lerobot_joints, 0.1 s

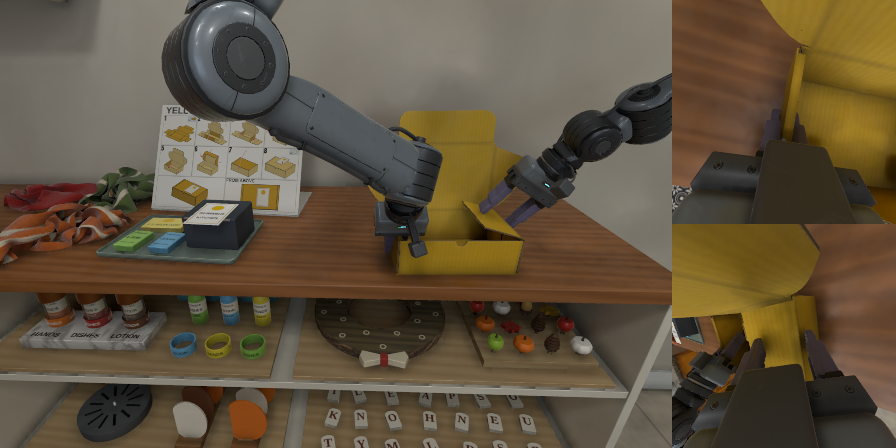R joints 18 51 -87 111 -4 -28 99, 246 -85 90, 26 52 -81, 4 -85 -53, 58. L joints -27 19 -49 97 42 -36 18, 229 127 25, 53 3 -85, 4 -100 0, 13. Torso joints 697. Base. Camera -456 219 383, 91 4 -41, 4 -100 -1
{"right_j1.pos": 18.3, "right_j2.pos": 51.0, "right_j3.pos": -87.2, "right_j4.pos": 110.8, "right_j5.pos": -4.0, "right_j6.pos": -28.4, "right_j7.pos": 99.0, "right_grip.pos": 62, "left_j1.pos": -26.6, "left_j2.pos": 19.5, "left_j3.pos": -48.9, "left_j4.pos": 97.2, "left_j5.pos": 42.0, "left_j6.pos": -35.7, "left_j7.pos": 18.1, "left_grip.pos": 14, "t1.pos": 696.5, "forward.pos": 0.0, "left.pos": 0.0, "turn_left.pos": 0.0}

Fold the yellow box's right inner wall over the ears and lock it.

{"right_j1.pos": 18.4, "right_j2.pos": 46.9, "right_j3.pos": -88.6, "right_j4.pos": 112.1, "right_j5.pos": -1.8, "right_j6.pos": -42.6, "right_j7.pos": 95.7, "right_grip.pos": 61, "left_j1.pos": -26.4, "left_j2.pos": 19.1, "left_j3.pos": -49.4, "left_j4.pos": 94.6, "left_j5.pos": 42.2, "left_j6.pos": -32.0, "left_j7.pos": 19.3, "left_grip.pos": 9, "t1.pos": 695.2, "forward.pos": 0.1, "left.pos": 0.1, "turn_left.pos": 0.0}
